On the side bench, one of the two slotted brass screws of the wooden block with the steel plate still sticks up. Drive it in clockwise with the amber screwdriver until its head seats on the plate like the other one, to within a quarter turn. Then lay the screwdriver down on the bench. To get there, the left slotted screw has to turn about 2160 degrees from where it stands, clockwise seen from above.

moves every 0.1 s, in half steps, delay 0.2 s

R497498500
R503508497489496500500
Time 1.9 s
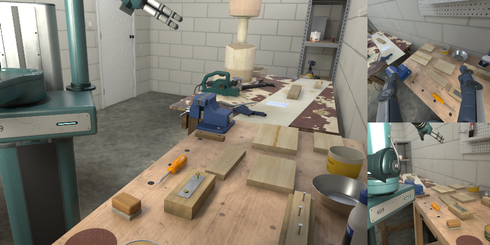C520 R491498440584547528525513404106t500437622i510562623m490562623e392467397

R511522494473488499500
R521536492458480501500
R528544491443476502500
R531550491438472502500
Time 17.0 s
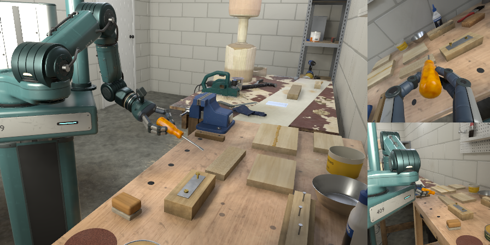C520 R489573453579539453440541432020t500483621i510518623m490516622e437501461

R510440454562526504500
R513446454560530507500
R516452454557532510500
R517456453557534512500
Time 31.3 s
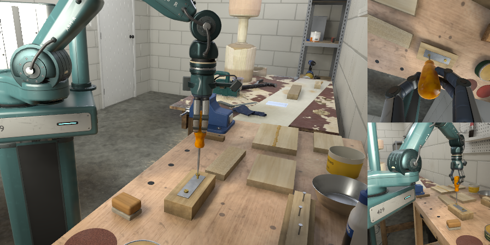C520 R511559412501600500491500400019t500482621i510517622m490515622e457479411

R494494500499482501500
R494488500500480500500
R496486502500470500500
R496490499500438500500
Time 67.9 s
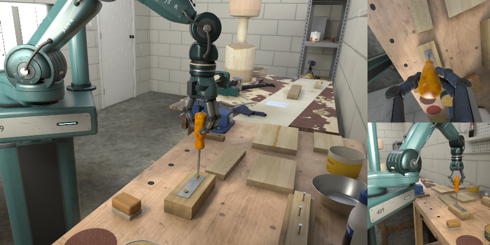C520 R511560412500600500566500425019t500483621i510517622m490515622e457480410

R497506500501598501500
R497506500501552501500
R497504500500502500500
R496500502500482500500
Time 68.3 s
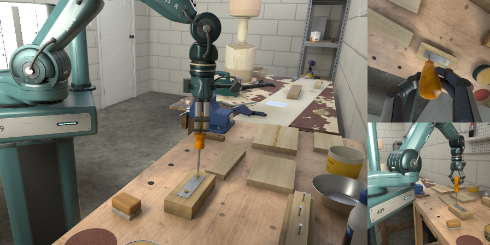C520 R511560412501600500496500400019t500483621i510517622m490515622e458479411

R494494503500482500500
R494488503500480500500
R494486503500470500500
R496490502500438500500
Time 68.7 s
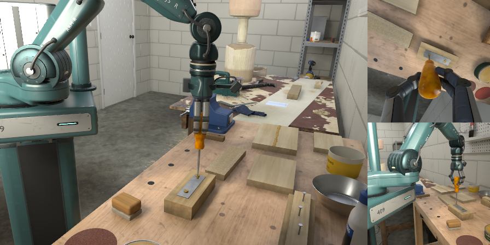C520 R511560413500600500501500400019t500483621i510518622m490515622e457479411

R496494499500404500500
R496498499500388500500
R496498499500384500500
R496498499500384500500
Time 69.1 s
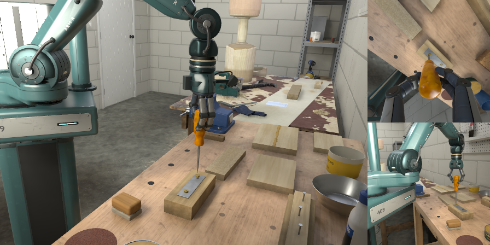C520 R511558413500600500545500411019t500483621i510518622m490515622e456479410

R496498499500386500500
R499498499500386500500
R500498497500384500500
R499500499500384500500
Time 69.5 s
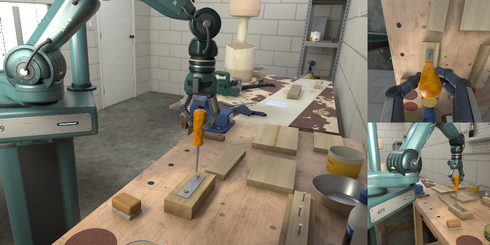C520 R510558412500600500597500477019t500483621i510518622m490515622e456480409

R499500499500384500500
R500498500500384500500
R500498500501386499500
R500498503501392499500
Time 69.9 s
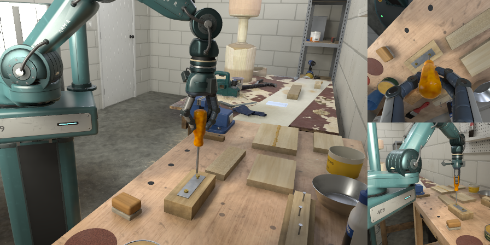C520 R511558412500600500580500560019t500483621i510518622m490515622e456481408

R499498501499404499500
R499498501499432499500
R499498501500460500500
R499498501500482500500
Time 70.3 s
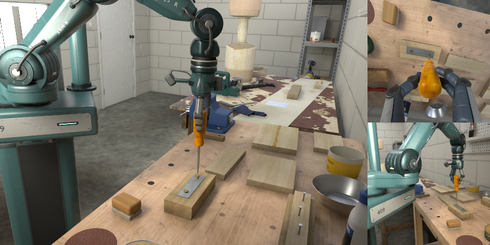C520 R511558411500600500512500599019t500483621i510518622m490515622e456482407

hold
R496498502
hold
hold
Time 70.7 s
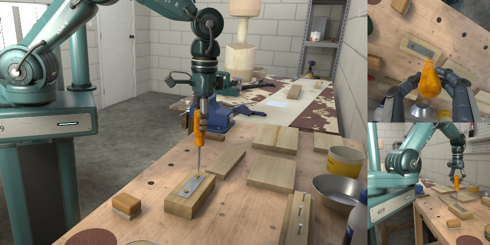C520 R512558412500600500494500600019t500483621i510518622m490515622e456482407

R497502503
R496506504
hold
hold
hold
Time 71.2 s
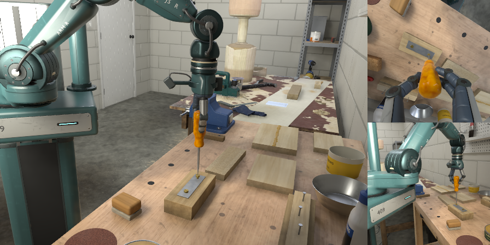C520 R511559412500600500494500600019t500483621i510518622m490515622e456482408

R497502500
R499506501
R499504501
hold
hold
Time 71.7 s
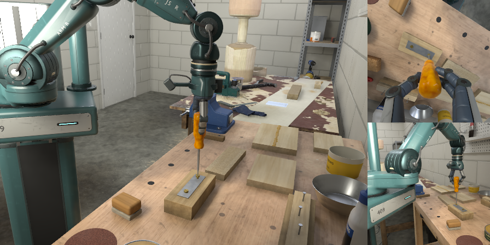C520 R511560412500600500494500600019t500483621i510518622m490515622e457483408

R494504500
R493508502500502500500
R494506503500518500500
R496506502500540500500e504510498
R497508500500570500500
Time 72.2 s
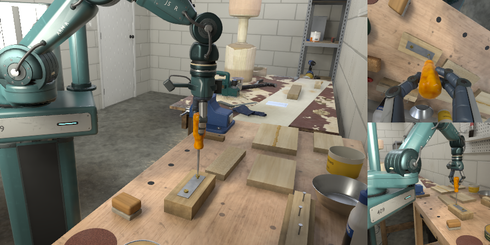C520 R511560412501600500494500600019t500483621i510518622m490515622e456483407

R496508499501594501500
R497506500501606501500
R499506501500608500500
R497508500500608500500
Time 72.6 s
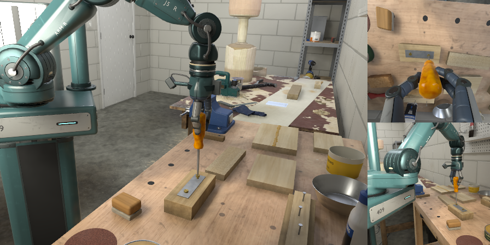C520 R511560412501600500541500591019t500483621i510518622m490515622e456483407

R496508499500608500500
R496506499501610501500
R497506500501610501500
R497508500500608500500
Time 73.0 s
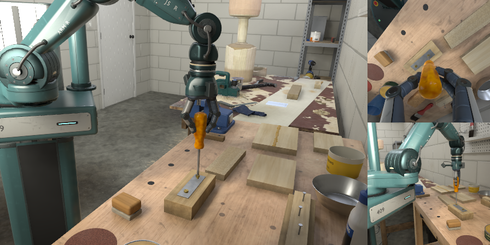C520 R511560412501600500594499535019t500483621i510518622m490515622e457482408

R496508499500608500500
R496506502500608500500
R497506500501610501500
R497508500501608501500
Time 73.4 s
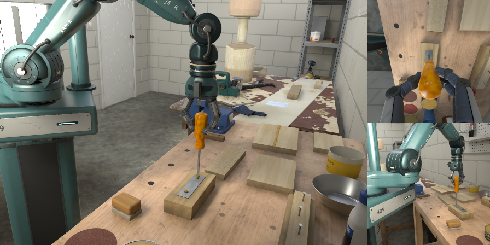C520 R511560412501600500590499457019t500483621i510518622m490515622e457481409

R496508499500608500500
R496506499500610500500
R497506500501600501500
R497506500501552501500
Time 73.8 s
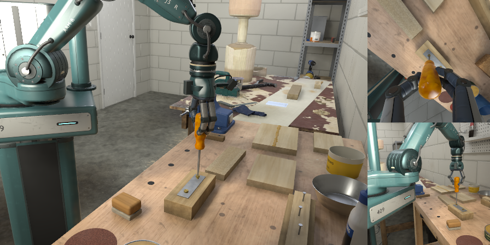C520 R511560412501600500532500405019t500483621i510518622m490515622e457480410

R497504500500502500500
R496500502500482500500
R496494502500480500500
R496488502500478500500
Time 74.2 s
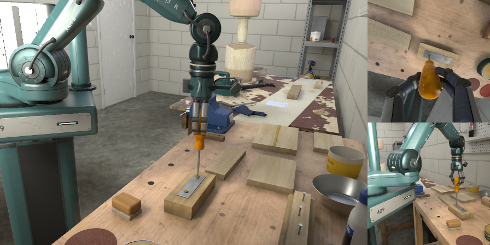C520 R511560412501600500493500400019t500483621i510518622m490515622e458479410

R496486502500470500500
R494490500500438500500
R496494499500404500500
R496498499500388500500
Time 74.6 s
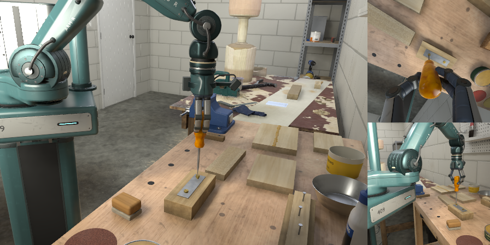C520 R511559412500600500512500401019t500483621i510518622m490515622e457479410

R497498500500386500500
R497498500500386500500
R499498499500384500500
R500498500499384499500
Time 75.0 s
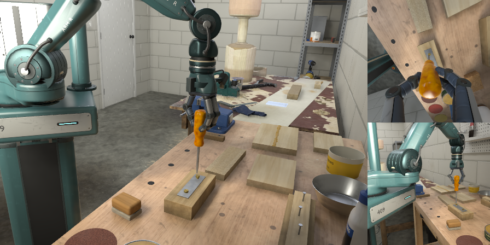C520 R510558412500600500579500438019t500483621i510518622m490515622e456480409

R499500501499384499500t500523490m500483493
R499500501500384500500
R499498501500384500500
R497498500500386500500
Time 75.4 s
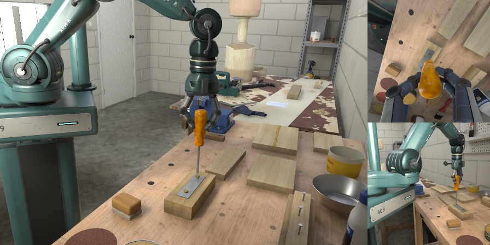C520 R511558412500600500598500521019t500483621i510518622m490515622e456481408

R499498501500386500500
R499498501500392500500
R499498501500404500500
R499498501500432500500
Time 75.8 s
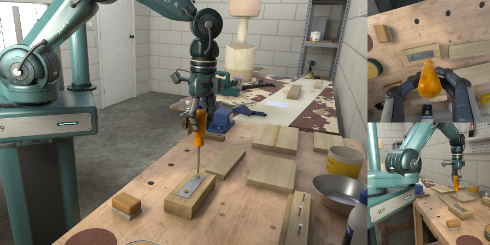C520 R511558412500600500547500588019t500483622i510518622m490515622e456482408

R497498503500460500500
R496498502500482500500
hold
hold
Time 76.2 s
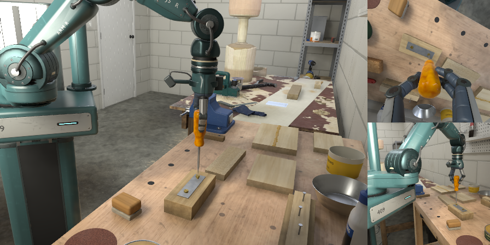C520 R511558412500600500496500600019t500483622i510518622m490515622e456482408

R497498500499500499500
hold
hold
R497504500
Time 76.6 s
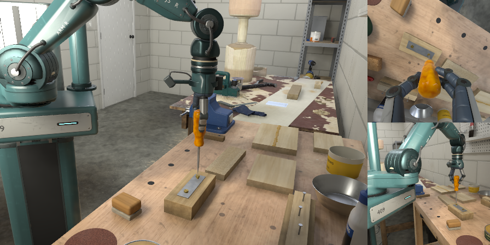C520 R511558412500600500494500600019t500483622i510518622m490515622e456482407

R496506499
hold
R496500502
hold
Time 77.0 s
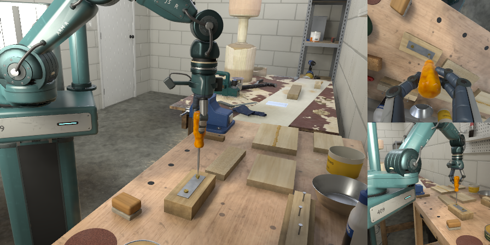C520 R511559412500600500494500600019t500483622i510518622m490515622e456483407

hold
R499502501
R500506500
hold
hold
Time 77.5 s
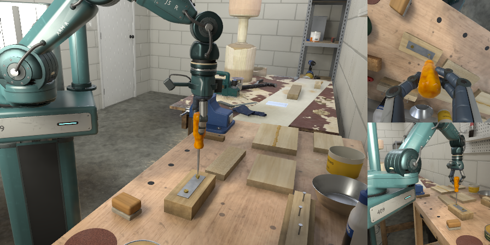C520 R511560412500600500494500600019t500483622i510518622m490515622e456483407

hold
R494504503
R493508504500504500500
R494508503500520500500e503510500
R497506503500540500500
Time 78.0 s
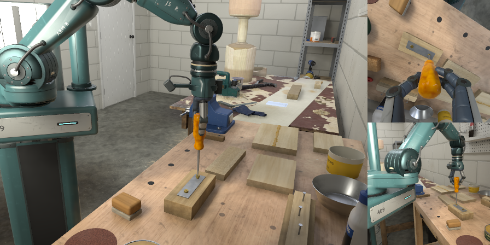C520 R511560412500600500494500600019t500483622i510517622m490515622e457483407

R497506503501568501500
R497508503501594501500
R497508500500606500500
R497506500500608500500
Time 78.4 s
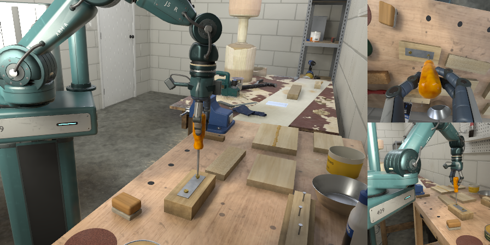C520 R511560412500600500532500595019t500483622i510517622m490515622e457483408

R497506500501608499500
R497508500501608499500
R497506500500608500500
R497506500501610501500
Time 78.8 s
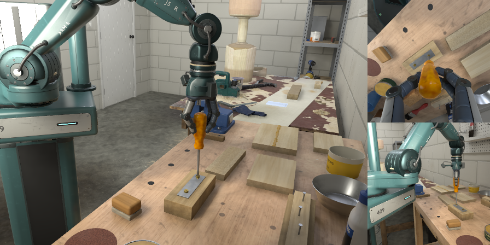C520 R511560412501600500590500544019t500483622i510517622m490515622e457482408

R497508500501610501500
R497508500500608500500
R497506500500608500500
R497506500500608500500
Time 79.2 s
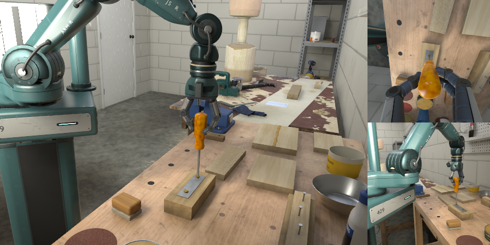C520 R511560413500600500594500466019t500483622i510517622m490515622e457481409

R499508499500610500500
R497508497500610500500
R496506499500608500500
R497506500500598500500
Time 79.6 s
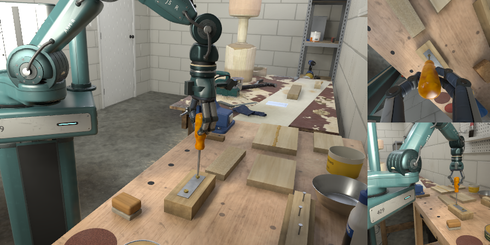C520 R511560412500600500541500409019t500483622i510517622m490515622e458480410

R497506500500552500500
R497504500500502500500
R496500502500482500500
R496494502500482500500t500524489i500478491m500484494
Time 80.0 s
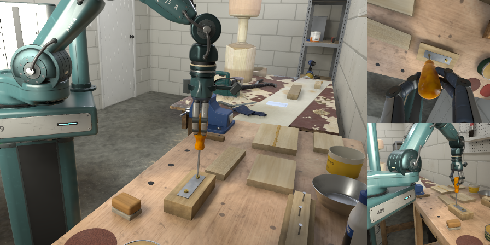C520 R511560413501600500492500400019t500483622i510517622m490515622e458479411

R496488502500480500500
R494486503500470500500
R494490503500438500500
R496494502500404500500e500510492
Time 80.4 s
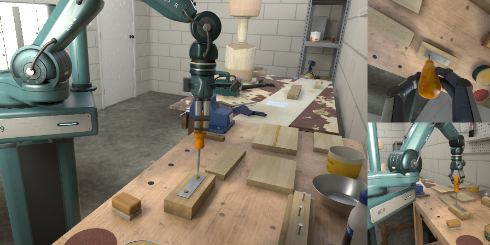C520 R511559413500600500508500400019t500483622i510517622m490515622e457479411

R496498499500388500500
R496500496500386500500
R497498497500384500500
R497498500500384500500
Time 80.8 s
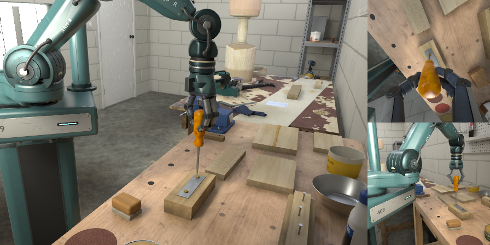C520 R510558413500600500572500430019t500483622i510518622m490515622e456480409

R499498499500386500500
R499498499500384500500
R499498499500384500500
R499498499501384499500
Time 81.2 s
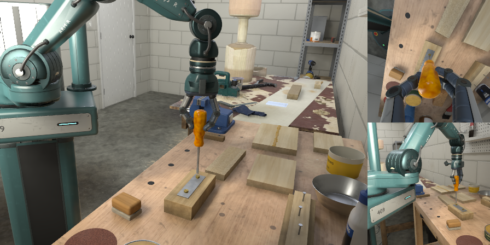C520 R511558412500600500600500510019t500483622i510518622m490515622e456481408

R499500499501384499500
R500500500499386499500
R500498503499392499500
R499498501500404500500
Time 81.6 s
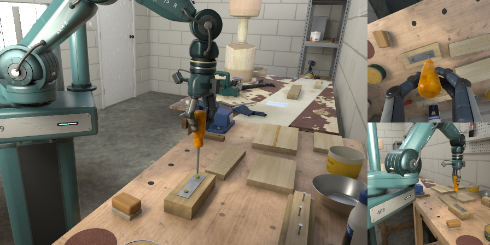C520 R511558412500600500556500583019t500483622i510518622m490515622e456482407

R499498501500432500500
R499498501500460500500
R497498500500482500500
R496498502
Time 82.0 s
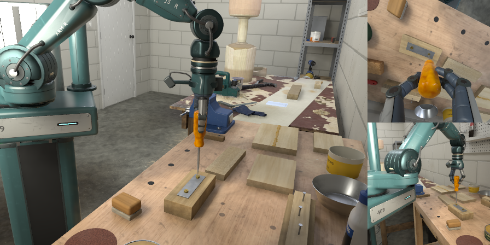C520 R511558412500600500498500600019t500483622i510518622m490515622e456483407

hold
hold
R497502500
R497506500
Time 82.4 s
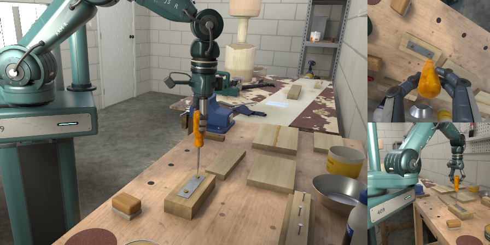C520 R511558412500600500494500600019t500483622i510518622m490515622e456483407

R497504500
hold
hold
R499502501
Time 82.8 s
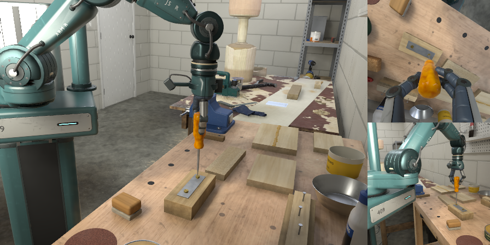C520 R511559412500600500494500600019t500483622i510518622m490515622e456483407

R500504500
R500502500
hold
R496500502
hold
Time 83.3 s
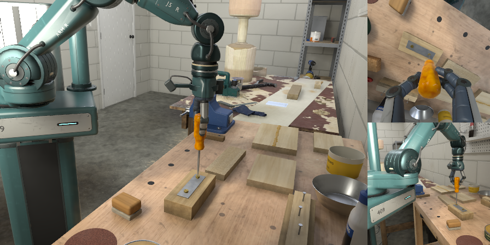C520 R512560411500600500494500600019t500483622i510518622m490515622e457484407

hold
R496504502
R494506503500502500500
R493506504500518500500
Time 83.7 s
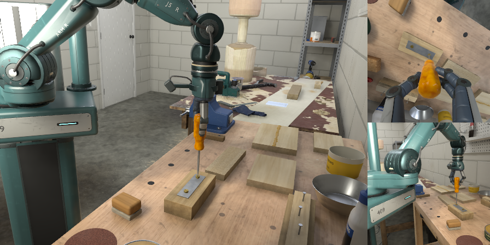C520 R512560412500600500494500600019t500483622i510518622m490515622e457484407

R496506504500540500500
R497506503500570500500
R496508502500594500500
R496508502500606500500
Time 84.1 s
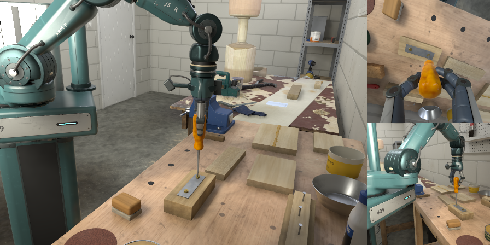C520 R511560412501600500515500599019t500483622i510517622m490515622e457483407

R497506500501608501500
R497506500501608501500
R497508500500608500500
R497506500500610500500
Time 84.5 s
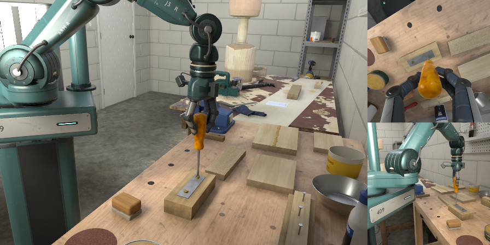C520 R511561412500600500579500561019t500483622i510518622m490515622e457483408

R496506499500610500500
R497508500500608500500
R497506500500608500500e503504500
R497506500501608499500
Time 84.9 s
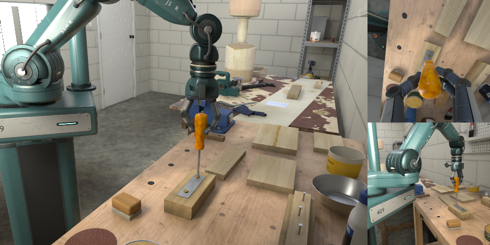C520 R511561412500600500599500485019t500483622i510518622m490515622e457481409

R496508499501610499500
R496508499501610501500
R497506500501608501500
R499506499500608500500
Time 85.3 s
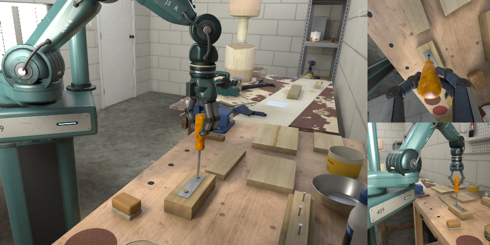C520 R511561412501600500558500419019t500483622i510518622m490515622e457481409

R497506500500600500500
R496506499500552500500
R496504499499502501500
R496500502499482501500
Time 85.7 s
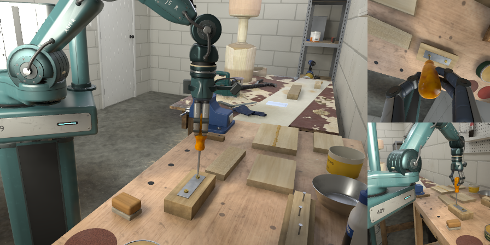C520 R511561412501600500491500400019t500483622i510518622m490515622e458480410

R494494503500480500500
R494488503500480500500
R494486503500470500500
R494490503500438500500
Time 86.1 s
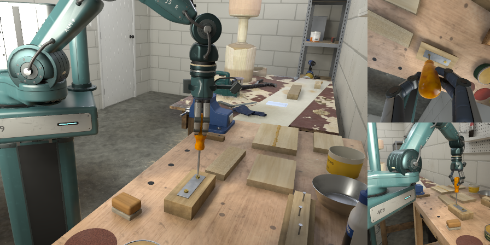C520 R511560413500600500503500400019t500483622i510518622m490515622e457480410

R494494500500404500500
R496498499500388500500
R497498497500386500500
R497498497500384500500
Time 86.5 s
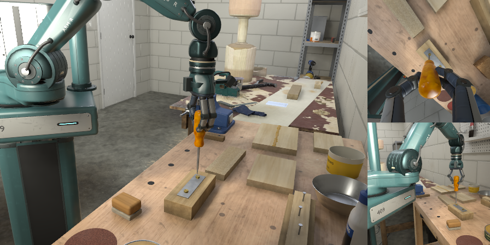C520 R510558413500600500555500416019t500483622i510518622m490515622e456480410

R497498497500384500500
R499498499500384500500
R499498499500384500500
R499498499500386500500
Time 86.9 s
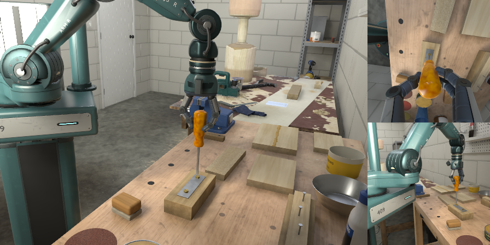C520 R510558412500600500599500488019t500483622i510518622m490515622e456481408

R499500499500386500500
R500500500500384500500
R500498500500386500500
R500498503500392500500
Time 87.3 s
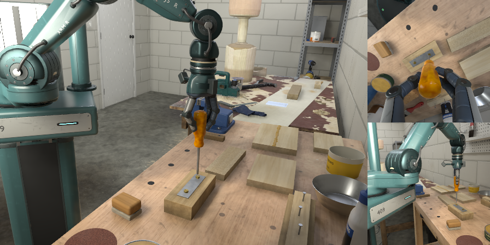C520 R511559411500600500573500568019t500483622i510518622m490515622e456482408

R500498503500404500500
R499498501499432499500
R497498500499460499500
R496498502500482500500
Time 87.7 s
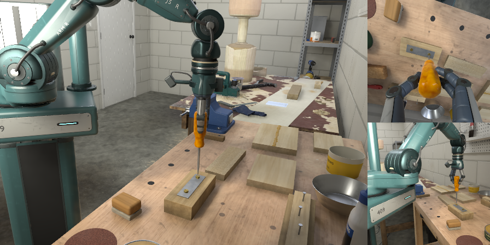C520 R512558412500600500506500600019t500483622i510518622m490515622e457483407

hold
hold
R497502503500500500500
R497506503
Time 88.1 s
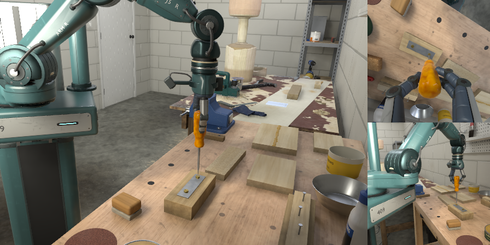C520 R512558412500600500494500600019t500483622i510518622m490515622e456483407

hold
R496500502
hold
hold
